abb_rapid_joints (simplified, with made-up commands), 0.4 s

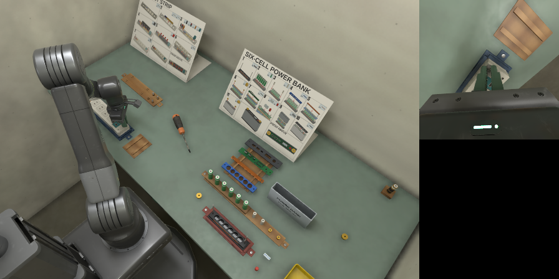R joints -61 42 97 0 41 110, 338 363 877, 0 0 -100, -75 -66 0, 8. Torso joints 471. Base. Camera 31 -435 1944, 39 38 -84, 70 -72 1
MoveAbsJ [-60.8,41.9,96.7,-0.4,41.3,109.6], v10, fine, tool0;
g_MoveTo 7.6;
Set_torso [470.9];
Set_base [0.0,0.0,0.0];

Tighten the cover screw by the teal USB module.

MoveAbsJ [-60.8,42.0,96.6,0.0,41.5,160.6], v10, fine, tool0;
g_MoveTo 22.5;
Set_base [-0.1,0.2,0.0];
